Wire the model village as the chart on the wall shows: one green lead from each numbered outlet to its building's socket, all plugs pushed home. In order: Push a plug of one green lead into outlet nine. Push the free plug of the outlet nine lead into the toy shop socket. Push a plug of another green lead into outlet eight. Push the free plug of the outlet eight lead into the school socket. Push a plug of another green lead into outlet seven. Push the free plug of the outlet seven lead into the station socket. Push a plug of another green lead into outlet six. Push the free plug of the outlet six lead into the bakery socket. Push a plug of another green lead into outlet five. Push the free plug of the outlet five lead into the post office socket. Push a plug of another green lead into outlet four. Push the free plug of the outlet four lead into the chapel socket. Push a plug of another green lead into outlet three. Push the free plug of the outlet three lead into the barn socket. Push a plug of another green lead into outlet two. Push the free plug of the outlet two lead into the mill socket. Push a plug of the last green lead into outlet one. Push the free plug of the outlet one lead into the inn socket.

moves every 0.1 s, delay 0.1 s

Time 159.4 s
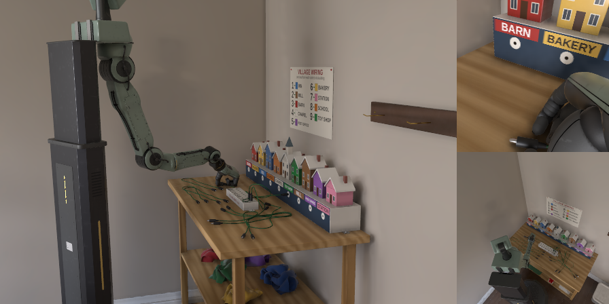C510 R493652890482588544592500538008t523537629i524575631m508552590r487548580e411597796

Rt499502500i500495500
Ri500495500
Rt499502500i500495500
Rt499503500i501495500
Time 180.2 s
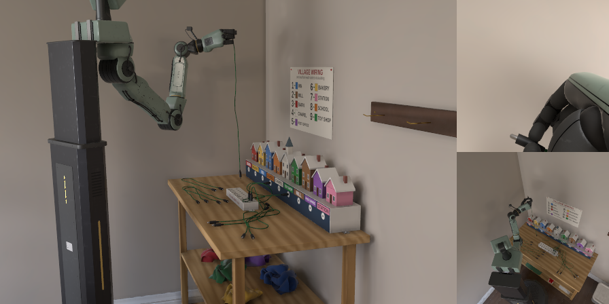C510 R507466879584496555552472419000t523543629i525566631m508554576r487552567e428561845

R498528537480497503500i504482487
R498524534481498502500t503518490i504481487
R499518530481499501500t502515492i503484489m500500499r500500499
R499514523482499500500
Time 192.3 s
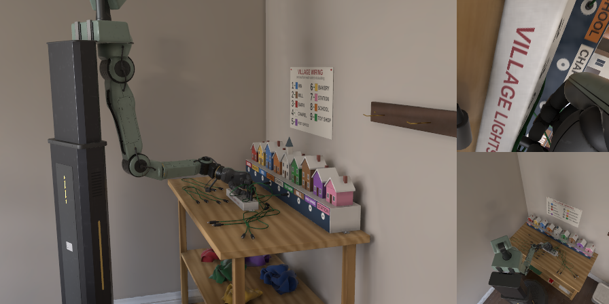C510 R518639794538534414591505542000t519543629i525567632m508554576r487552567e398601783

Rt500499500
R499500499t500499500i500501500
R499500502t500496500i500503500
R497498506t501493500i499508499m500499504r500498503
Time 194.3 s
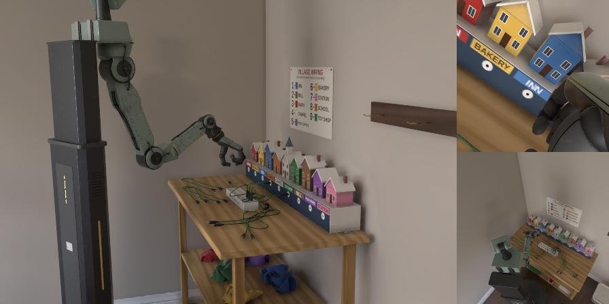C510 R502621867500599513598497520011t522535629i523578630m508552589r487548580e411596797

R494494544527504508500
R494495540523503506500
R496497528515503504500
R498498515508502502500
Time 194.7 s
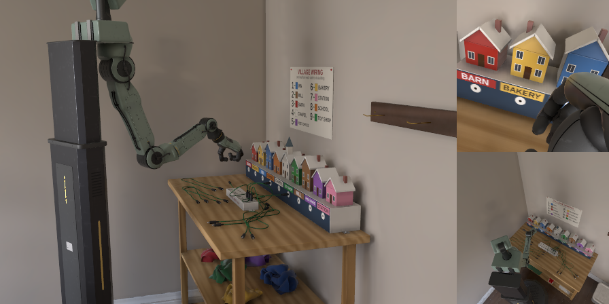C510 R499619885493590543599500515011t522535629i523578630m508552589r487548580e412596798

R499499506
hold
R500500500501500500500
hold
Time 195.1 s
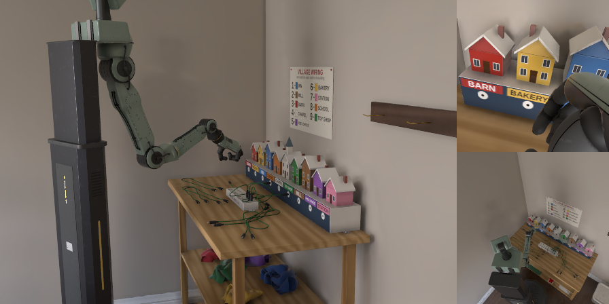C510 R499618886493588546599500514011t522535629i523578630m508552589r487548580e412596798

hold
R500504500e500504500
R500511500e500512500
R500519500e500519500
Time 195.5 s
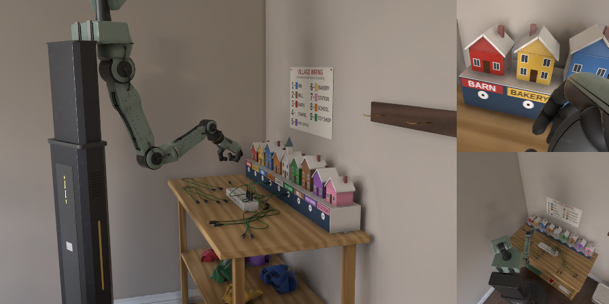C510 R499621886493588546599500514011t522535629i523578630m508552589r487548580e412598798

R500524500e499521499
R500525500e499521499
R500523500e500521499
R500521500e500521500
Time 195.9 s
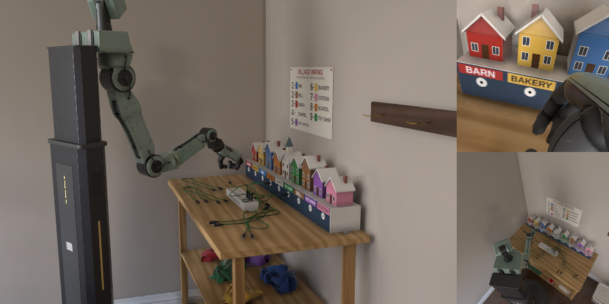C510 R499632887493588546599500514011t522535629i523578630m508552589r487548580e411608798

R500520500e500520500
R500519500e500520500
R500519500e500520500
R500515500e501520501
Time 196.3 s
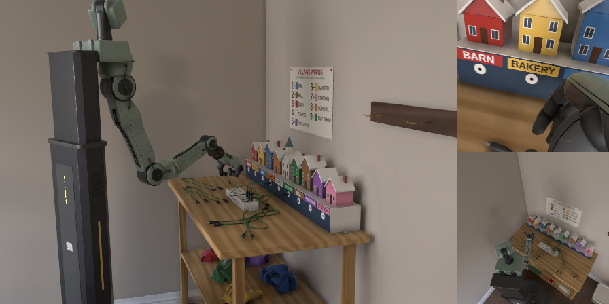C510 R499641887493588546599500514011t522535629i523578630m508552589r487548580e411617798

R500508500e502514501
hold
hold
hold
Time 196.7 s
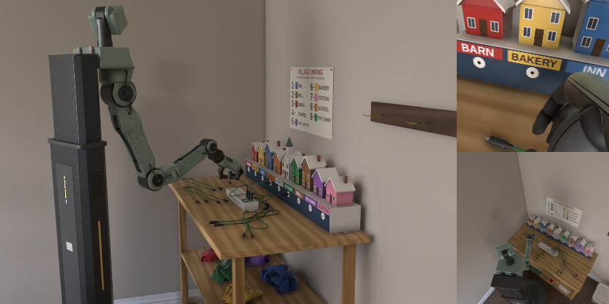C510 R499642887493588546599500514011t522535629i523578630m508552589r487548580e412620798

hold
R500503506
R500505513500499500500
R500509522500498500500
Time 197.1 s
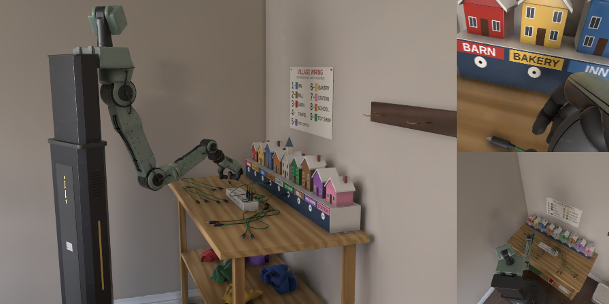C510 R499643889493588546599500515011t522535629i523578630m508552589r487548580e412620799

R500513526
R500517519500499500500
R500518510
R500514503
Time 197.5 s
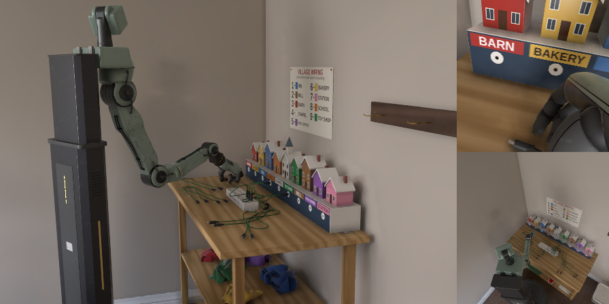C510 R499650898491588546599501517011t522535629i523578630m508552589r487548580e414618803

R500508500
hold
hold
hold
hold
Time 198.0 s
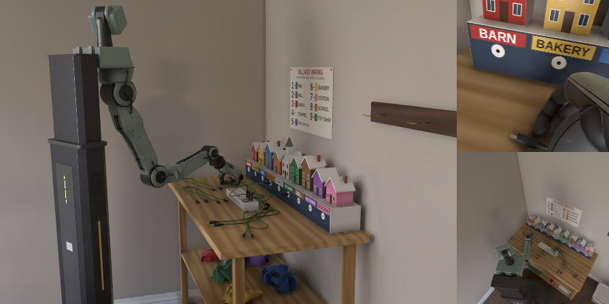C510 R499652898492588546599500517010t522535628i523578630m508552589r487548580e414618803

R500501500
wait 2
R500502500t500502500i500497500
Rt500504500i501495500
hold
R500502500i501495500
Ri500495500
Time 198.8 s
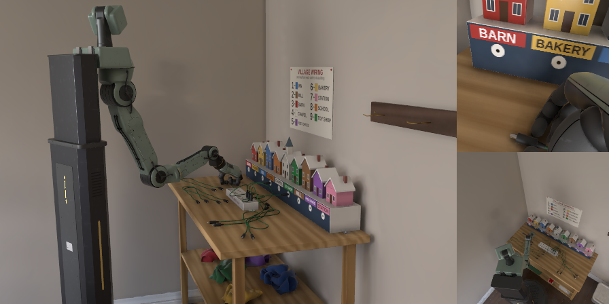C510 R499652898492588546599500517005t523539628i524572630m508552590r487548580e414618803

R500502500t499502500i500495500
Ri500495500
Rt499503500i500495500
Rt499499500i500500501
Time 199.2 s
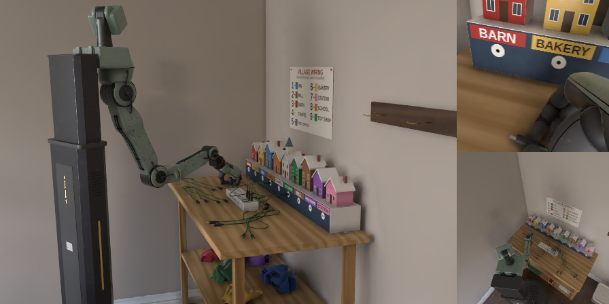C510 R499652898492588546599500517000t523540628i525567631m508552589r487548580e414618803

Rt500506498i501495497m500500498r500500498
Rt501513493i502488492m500500496r500500496
Rt502519491i504484489
Rm500500496r500500496
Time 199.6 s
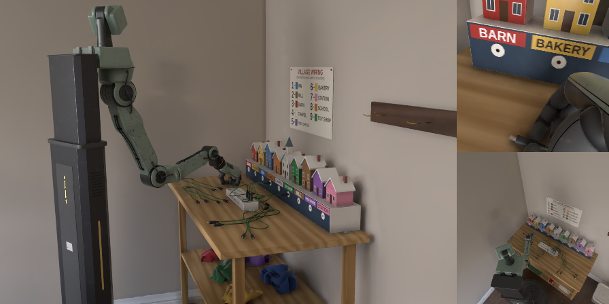C510 R499653898492588546599500517000t523542627i525566630m508552586r487548576e414618803

Rt502519491i504483490m500500496r500500497
Rt502518491m500500496r500500497
Rm500500496r500501497
Rm500500496r500501497
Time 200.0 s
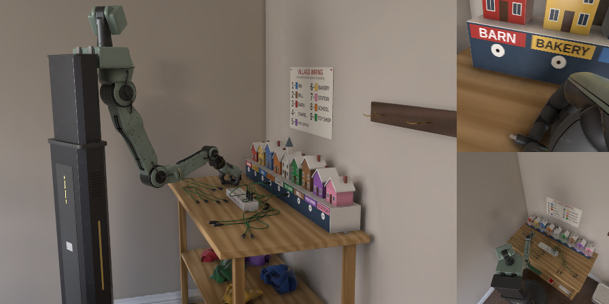C510 R499653898492588546599500517000t523542628i525566630m508552581r487549572e414618803

R500499500
R500494500i504483489m500500497r500501497
R502483497t502516492i504484490m500501497
R504473490500502499500t501512494i502488493r500501497
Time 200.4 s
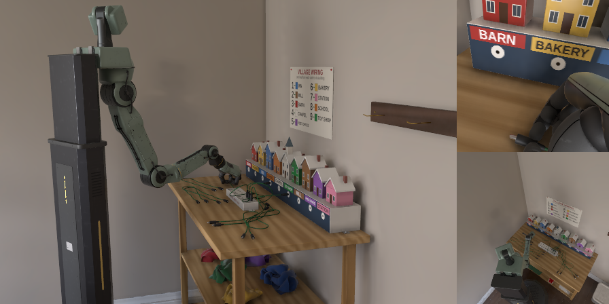C510 R499649897492588546599500517000t523542628i525566630m508552577r487550569e414618803

R508466476500505500500t501508496i502492495m500501498r500501498
R513463463500507501500t501509496i502491495m500501499r500502498
R516463456500508500500t501511495i502489494
R517465453499509500500t501513494i502488493r500501500
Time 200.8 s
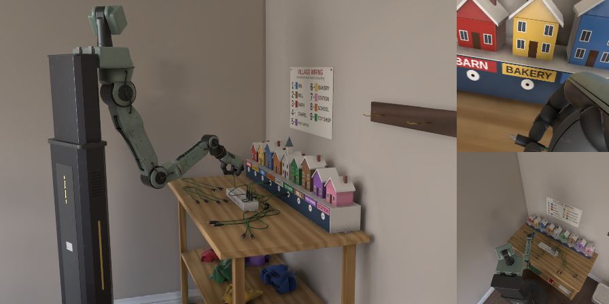C510 R504634883497588547600500507000t523542628i525566630m508554575r487552566e415619799

R518468452499511501500t502515492i503486491
R519471450499511501500t502517491i503484490
R519475448499512500500t503518490i504483489
R520480446499512500500t502518490
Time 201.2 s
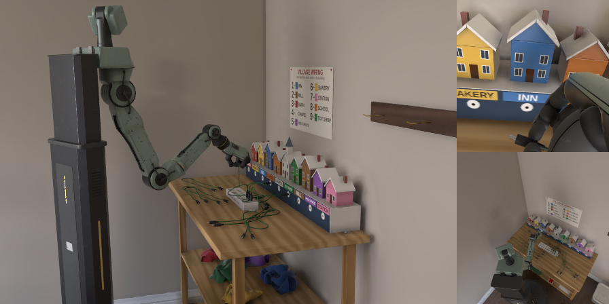C510 R512621860505588547599500490000t523542628i526566631m508554575r487552567e418619795

R520486445499513501500
R521491444499513501500
R521496443498514500500
R521499443498514500500
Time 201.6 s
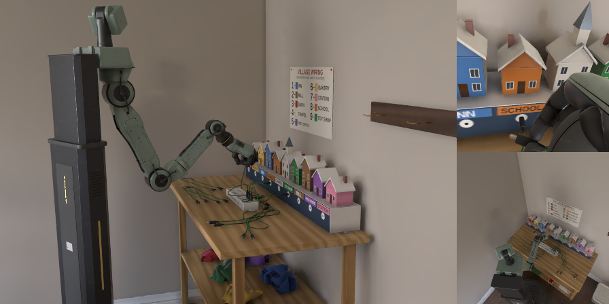C510 R521616835513589544595501470000t523542628i525566630m508554575r487552567e420619789

R520500443499514501500
R521500443499515501500
R521500443499515500500t502516491i503484490
R521500443499515500500t503518490i504483489
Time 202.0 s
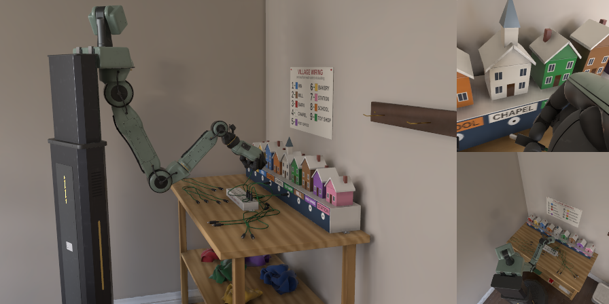C510 R530616810521589540587502450000t523542628i525566631m508554575r487552567e423619783

R521500443498515500500
R520500444498515500500t502518490
R520500445499515500500
R521500444499515500500
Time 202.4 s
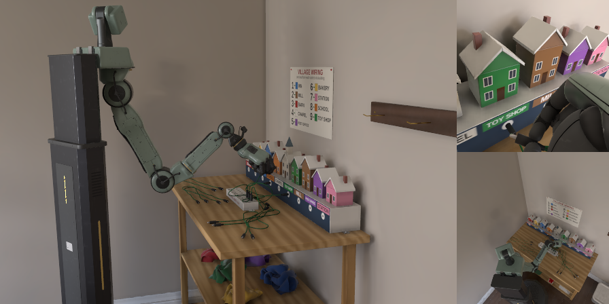C510 R539616784529590534574502432000t523543628i525566630m508554575r487552567e428617778

R521499444499515500500
R521500444499515500500
R521501444498514500500
R521502444498514500500
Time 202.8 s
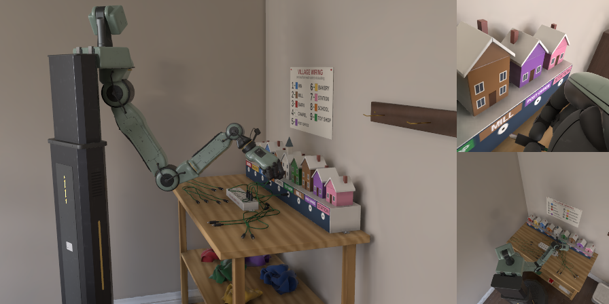C510 R548617759535590526557502418000t523543628i525566630m508554575r487552567e435613771

R521505444499514499500
R520508445499513500500
R520511445499512500500
R521513446499512499500
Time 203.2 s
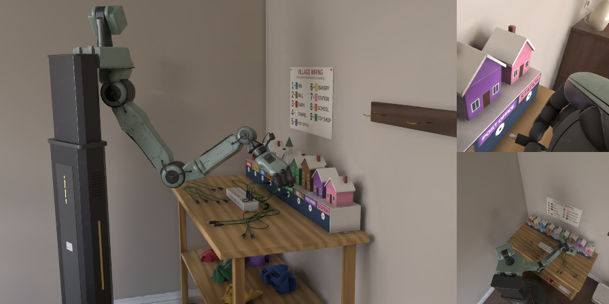C510 R557620734539590519541502409000t523543628i525566630m508554575r487552567e443608764

R521517446498511499500
R521520448498510500500
R521523455499509500500
R521525462499508499500
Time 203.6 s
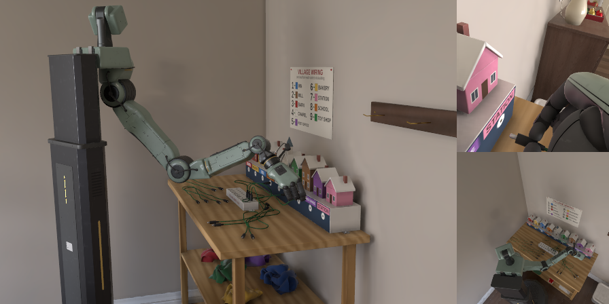C510 R566629711540591512527501404000t523543628i525566630m508554575r487552567e451600755

R519527476499506499500
R517527491
R512522500
R507513503
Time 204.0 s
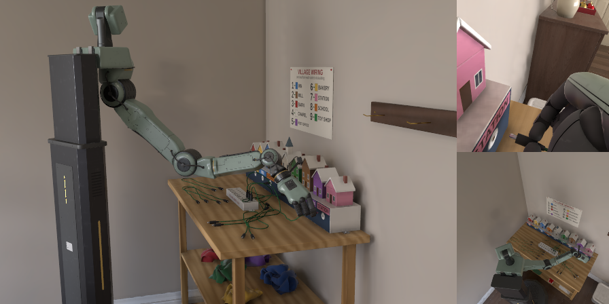C510 R573640704541591510522501402000t523543628i525566630m508554575r487552567e457594752

R503505503
Rt502516491i503485490
R501500501t502512494i503488493m500501499
Rt501507497i501492496r500500499
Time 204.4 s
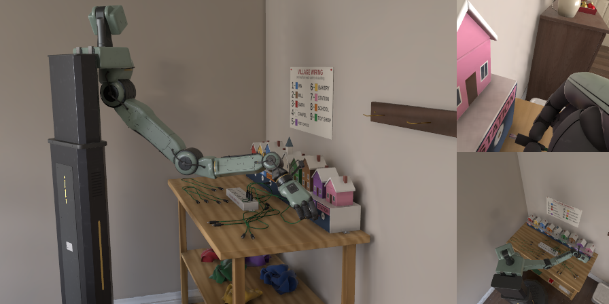C510 R574641704542590509521500402000t523542628i528566631m508554575r487552567e457593753

Ri499492495
Rt501509496i496492495m500499501r499500500
R499500500t502508496
hold
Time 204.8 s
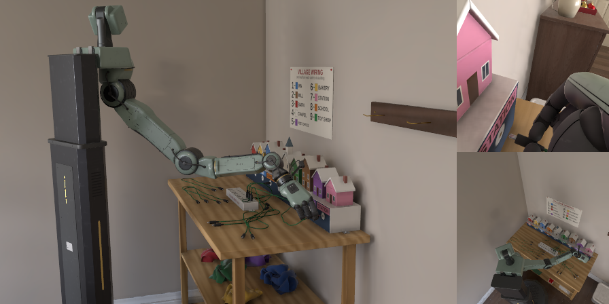C510 R574641705542590509521500402000t523542628i525566631m508554575r486552566e457593753

hold
R502500501499500502500
R504499502498499505500
R505498502499498505500
